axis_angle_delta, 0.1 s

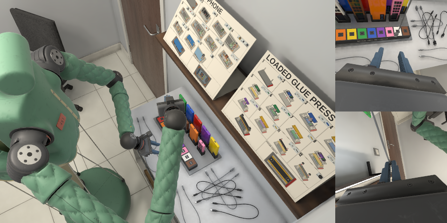R 615 42 577, -8 86 -50, -100 -9 -1, 6. L 546 0 160, 70 6 -71, 8 -100 0, 42. Base. Camera 578 -699 1625, 3 54 -84, 100 -9 -3

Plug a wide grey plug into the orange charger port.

right position: 0.0 0.0 0.0; rotation: -0.83 0.39 0.39 0.1; gripper: 0.0
left position: 0.0 0.0 0.0
base: 0.0 0.0 0.0
